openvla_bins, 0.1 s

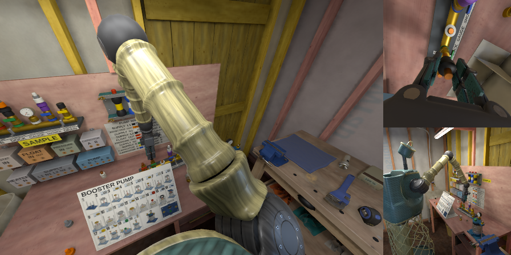R -276 182 860, -1 90 44, 49 39 -78, 35. Base. Head -49 35. Camera 822, 0 -81 -58

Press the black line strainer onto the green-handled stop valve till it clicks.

129 129 129 126 128 128 59 128 128 128 128 128
